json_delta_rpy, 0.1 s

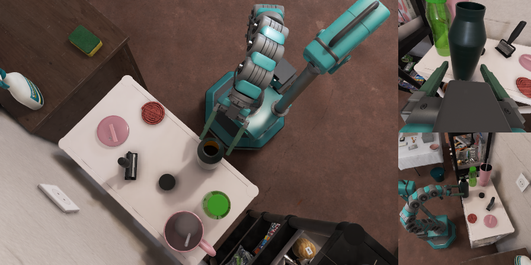R 410 120 1001, 85 25 -46, 28 -96 0, 80. Camera 568 212 1974, -15 -15 -98, -73 68 0

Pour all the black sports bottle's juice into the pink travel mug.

{"arm": {"position": {"x": 9.7, "y": 2.8, "z": -5.0}}}
